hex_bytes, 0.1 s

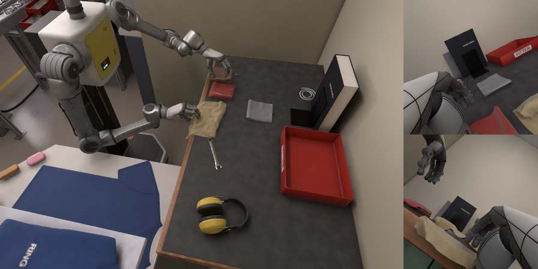R -41 898 838, 82 57 -6, 57 -82 -5, 44, tips 12 13 134, 25 73 136, 6 75 135, -11 74 131. L 90 788 1037, 24 93 -29, -92 31 25, 50, tips 13 -18 134, 25 -83 135, 6 -83 135, -11 -85 131. Base. Camera 1820, -1 78 62, 100 1 0

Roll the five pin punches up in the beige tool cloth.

7FC7FA801800800800A0D8028347FE8008008008007DA7FE8007F180080080080080080080085A800800800800800800800800800800800800800800800
